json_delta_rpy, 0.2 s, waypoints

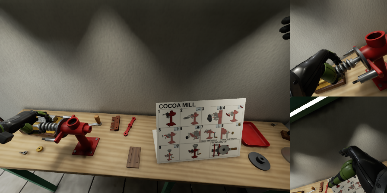R 351 -245 572, 39 78 -50, 91 -41 6, 96, tips 15 -12 123, 21 106 124, 4 106 125, -13 107 122, -28 104 102. L 387 483 172, 32 -11 -94, -95 -2 -32, 32, tips 15 -23 124, 23 -69 125, 7 -70 125, -10 -43 56, -22 -42 51. Base. Head 4 40. Camera 106 7 607, 77 6 -64, 7 -100 0

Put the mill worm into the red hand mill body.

{"right": {"position": {"x": -0.7, "y": -1.0, "z": -0.1}, "thumb": {"thumb_x": 0.0, "thumb_y": 0.1, "thumb_z": 0.0}}, "left": {"position": {"x": -0.9, "y": -22.2, "z": 1.4}, "rotation": {"roll": -0.1, "pitch": 0.0, "yaw": -0.1}, "grip": 0.18, "thumb": {"thumb_x": 6.3, "thumb_y": -44.9, "thumb_z": -21.0}, "index": {"index_x": -2.3, "index_y": 22.9, "index_z": -8.2}, "middle": {"middle_x": -1.6, "middle_y": 22.4, "middle_z": -10.1}, "ring": {"ring_x": -0.5, "ring_y": 0.5, "ring_z": 0.6}, "little": {"little_x": 0.4, "little_y": 0.0, "little_z": -0.1}}, "base": {"forward": 0.1, "left": -0.1, "turn_left": 0.0}}
